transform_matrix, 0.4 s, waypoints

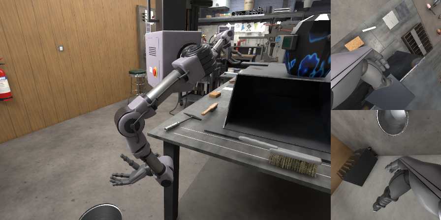R -295 -107 545, -84 34 41, -42 6 -91, 96, tips 15 -12 123, 26 105 124, 5 106 125, -16 106 122, -40 102 103. L 728 392 955, 66 -64 -39, 5 -48 88, 29, tips 15 -25 125, 22 -69 126, 5 -68 125, -13 -69 122, -33 -70 109. Base. Camera -315 -867 1097, 30 89 -35, 95 -32 0
right matrix: 0.335 -0.419 -0.844 -0.295 0.938 0.062 0.341 -0.107 -0.090 -0.906 0.414 0.545; gripper: 0.096; thumb: 0.015 -0.012 0.123; index: 0.026 0.105 0.124; middle: 0.005 0.106 0.125; ring: -0.016 0.106 0.122; little: -0.040 0.102 0.103
left matrix: 0.749 0.048 0.661 0.728 0.599 -0.476 -0.644 0.392 0.284 0.878 -0.385 0.955; gripper: 0.029; thumb: 0.015 -0.025 0.125; index: 0.022 -0.069 0.126; middle: 0.005 -0.068 0.125; ring: -0.013 -0.069 0.122; little: -0.033 -0.070 0.109
base: 0.000 0.000 0.000

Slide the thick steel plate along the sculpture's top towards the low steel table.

left matrix: 0.720 0.232 0.654 0.718 0.613 -0.654 -0.443 0.362 0.326 0.720 -0.613 0.957; thumb: 0.015 -0.025 0.124; ring: -0.013 -0.069 0.121
